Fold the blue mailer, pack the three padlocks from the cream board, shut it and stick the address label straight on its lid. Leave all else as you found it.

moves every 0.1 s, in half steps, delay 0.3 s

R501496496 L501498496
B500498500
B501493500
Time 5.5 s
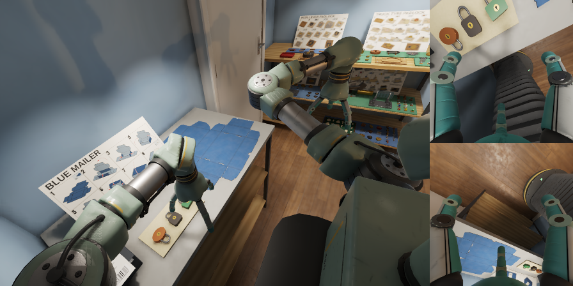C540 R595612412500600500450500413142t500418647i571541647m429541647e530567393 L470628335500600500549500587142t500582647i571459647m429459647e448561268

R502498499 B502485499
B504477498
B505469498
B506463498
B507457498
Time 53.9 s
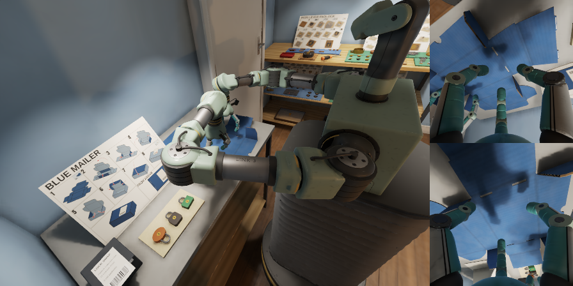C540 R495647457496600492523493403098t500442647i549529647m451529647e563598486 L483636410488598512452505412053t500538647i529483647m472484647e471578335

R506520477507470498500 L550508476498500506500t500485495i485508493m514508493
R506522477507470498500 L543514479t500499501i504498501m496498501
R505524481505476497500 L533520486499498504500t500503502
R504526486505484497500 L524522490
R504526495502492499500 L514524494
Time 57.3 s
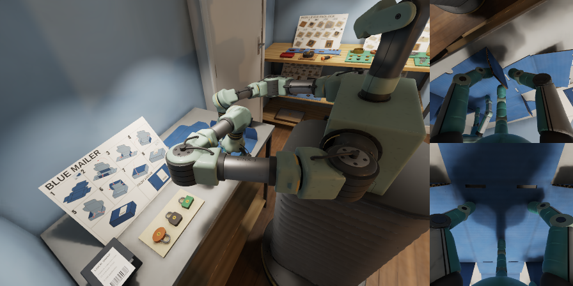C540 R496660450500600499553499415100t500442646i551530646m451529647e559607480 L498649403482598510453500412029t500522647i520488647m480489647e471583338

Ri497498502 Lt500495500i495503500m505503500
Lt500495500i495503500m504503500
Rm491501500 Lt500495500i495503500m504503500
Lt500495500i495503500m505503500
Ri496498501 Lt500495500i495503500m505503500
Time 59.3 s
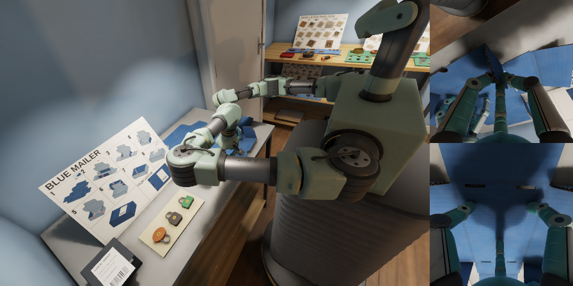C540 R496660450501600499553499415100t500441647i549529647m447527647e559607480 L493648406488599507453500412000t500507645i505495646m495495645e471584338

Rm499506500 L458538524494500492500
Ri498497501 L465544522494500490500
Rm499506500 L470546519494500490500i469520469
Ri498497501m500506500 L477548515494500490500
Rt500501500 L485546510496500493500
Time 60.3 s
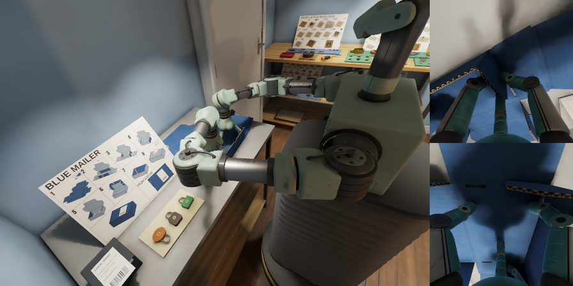C540 R495660451500600499552499415100t500443646i550530646m448529646e559607480 L480658414501600499452500412000t500507645i504495645m495494645e473593345

Rm502506500
L500500500500500500500
Rt500500501i498496501
Rt500500501m502505501
hold
Rm503504501
Rt500500499 L500500500500500500500
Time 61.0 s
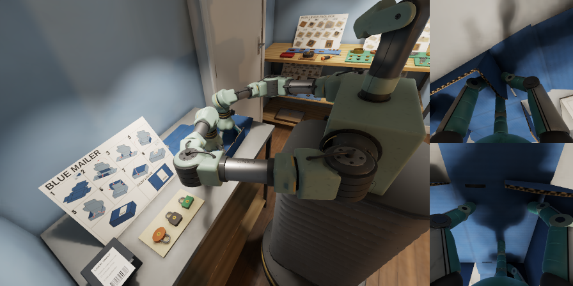C540 R495660450501600500552499414101t500442647i550529647m448530646e559607480 L480658414502600499452500412000t500507645i504495645m495494645e473593345

Li470520469m530521469
Li471520469
Rm503504501 Lm529521469
Rm504504501 Li472520469m528520469
Lt500484490i484513485m516513485
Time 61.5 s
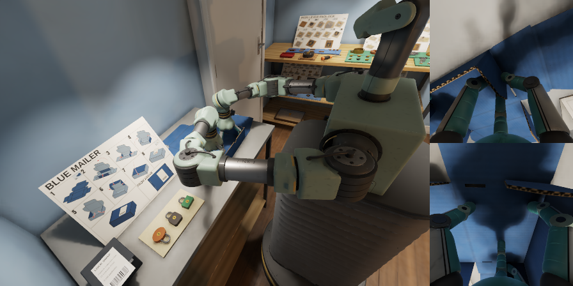C540 R495660450500600499552499415101t500442646i551529646m449530646e559607480 L480658414502600499452500412000t500507645i504495645m495494645e473593345

Rt500500501i497496502 Lt500499499i502501499m498501499
Lt500502500i506500501m494499501
Rm504503501 Lt500502500i507499501m493499501
Lt500503500i507499501m492499501
Ri496497501 Lt500507500i508497501m491497501
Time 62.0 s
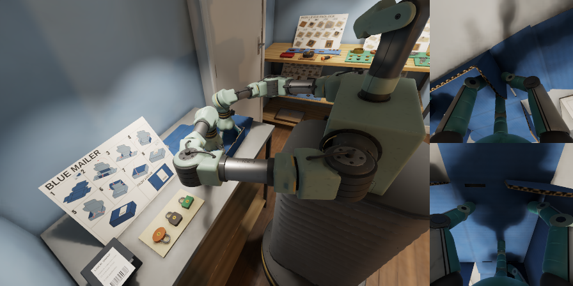C540 R495660450500600499552499414101t500442646i551529647m449530647e559607480 L480658414502600499452500412003t500509646i507494645m494493645e473593345

Rt500501500 Lt500516501i514493501m486493501
Lt500515501i513493501m487493501
Rm505503500 Li510495500
Lt500505500m496498500
Li501499500
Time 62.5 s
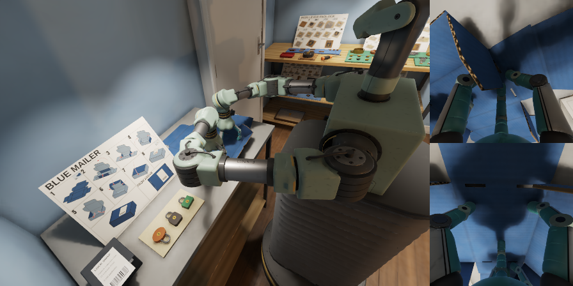C540 R495660450500600499552499415101t500442647i551529646m449530647e559607480 L480658414502600499452500412026t500520646i519490646m481489646e473593345

Rm505502501
L502490501
L502472501
Rm506502501 L502452501
Rm506501501 L499434502i499500500m501500500
Ri495497502 L495426505499500502500
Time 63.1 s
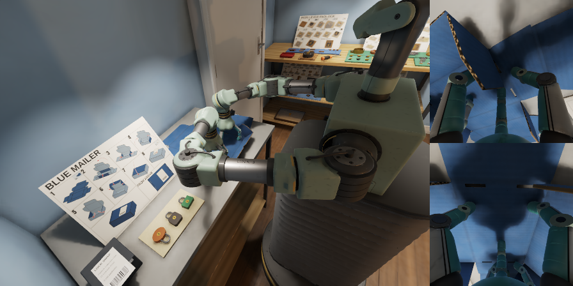C540 R495660450500600499552499415101t500442646i551529646m449530646e559607480 L480658414502600499452500412041t500528646i525486647m475486646e473593345

L478420511501500504500
L457428521502500507500
L430444535506502510500
L411462546507502512500
L399472551508502515500
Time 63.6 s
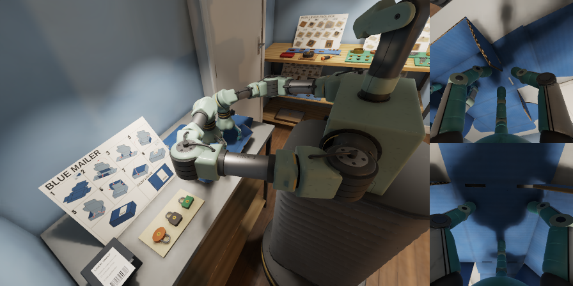C540 R495660450501600499552499415101t500442647i551529646m449530646e559607480 L478645415500600500452500412041t500528646i525486647m476486646e473582345

Rm507500502 L403486550508502515500
L416502541508502515500
Rm507500501 L438522531507502512500
L462538519
L483548510
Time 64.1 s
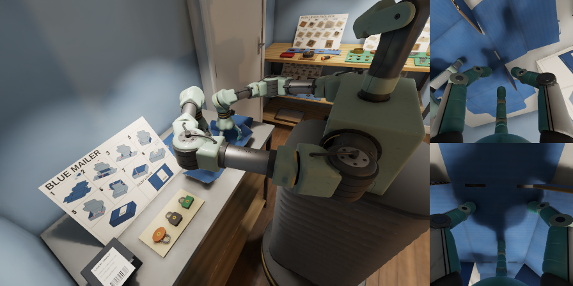C540 R495660450501600499552499415101t500442647i551529647m449530646e559607480 L462638423493600504451500413040t500528646i525486647m476486646e474581351

L493552502
Ri494497501 L500546500
Rm507500501 L500530500
hold
hold
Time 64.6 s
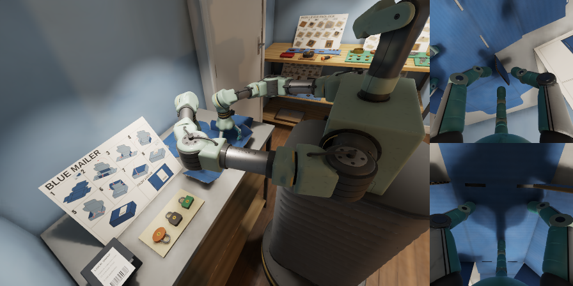C540 R495660450501600499552499415100t500442647i551529647m450530647e559607480 L454645427488599507450500413040t500528646i525486647m476486646e475587354

Rm507499501
hold
Rt500501501 Lt500497500i497502500m502501500
Lt500495500i496502500m504502500
Ri493497502 Li496502500
Ri493497501 Lt500495500i495503500m504502500
Rt500501500 Lt500495500i496503500m504502500
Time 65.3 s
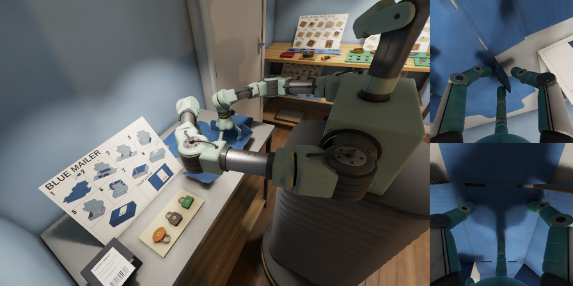C540 R495660450500600499552499415100t500442647i551529646m449529647e559607480 L454649427488599507450500413040t500528646i524486647m476486646e475590354

Lt500495500i495503500m503502500
Lt500495500i495503500m504502500
Lt500495500i495502500m504502500
Lt500495500i495502500m504502500
Rt500501500 Lt500495500i495503500m504502500
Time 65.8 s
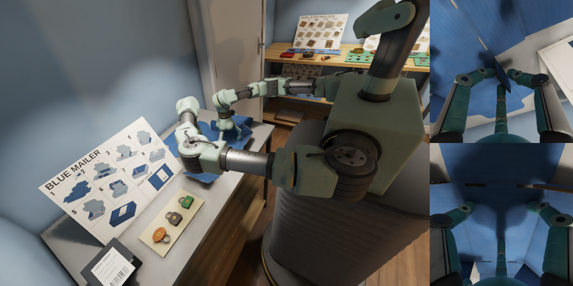C540 R495660450500600499552499415100t500442647i551529646m449529647e559607480 L454649427488599507450500413024t500519646i517490647m482489646e475590354

Lt500495500i495503500m504503500
Ri493498502m508499500 Lt500495500i495503500m504503500
Lt500495500i495503499m504503500
Ri492498502 Lt500501500i494504499m504502500
Li494504499m504502500
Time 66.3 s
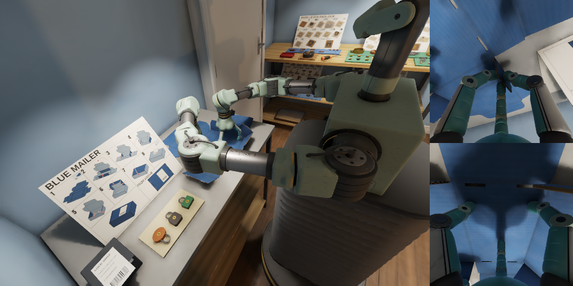C540 R495660450500600499552499415100t500442647i551529646m449529647e559607480 L454649427488599507450500413011t500512647i511493647m486492646e475590354

Lt500494497i493505496m506504497
Lt500481490i481512485m518511487
Lt500471482i470518471m529517474
L502498499t500470479i468520467m531518470
Rm508499501 L512498493499500502500
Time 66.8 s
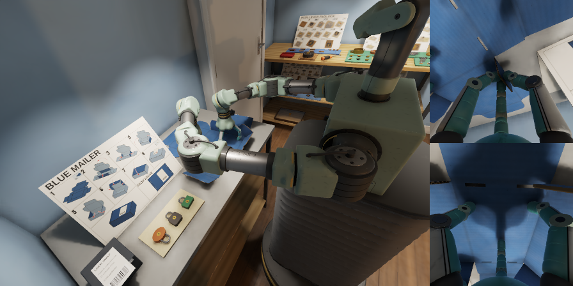C540 R495660450501600499553499415100t500442647i551529647m450529646e559607480 L454649427488599507450500413004t500512647i506496647m492495647e475590354

L526496486501500502500
Rt500501500 L536498481
Rt500501500 L543502479501500502500
Rm507497501 L548508478501500502500
Rm506496502 L549514478
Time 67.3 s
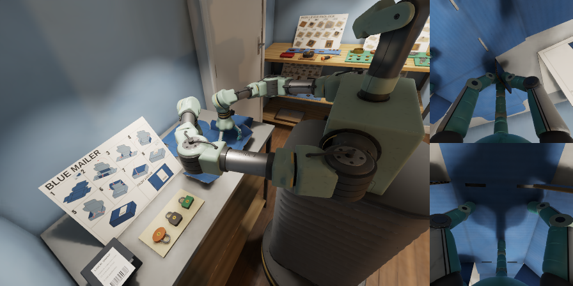C540 R495660450501600499553499415100t500442647i551529647m450530646e559607480 L455649426487599507450500413000t500508646i504495646m494495645e475590353

Ri490497501m505495502 L551520479500500500500
Ri489497501m505494502 L551528479500500500500
Rt500499500m504494501 L549536480m529519472
Rm504494501 L545544481500500500500t500473481
Ri489498501m504494501 L538550483
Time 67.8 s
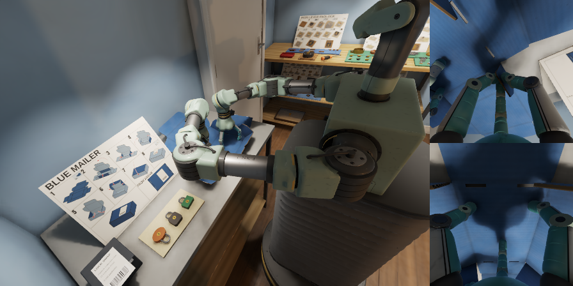C540 R495660450501600499554499416100t500443646i552529647m452532647e559607480 L462648423483598509451500413000t500507645i503495645m494495644e473589347

Rm504494501 L533556486498500499500
L525556490498500499500
Rm505494501 L519552493
L509540496
Ri490499501m505493501
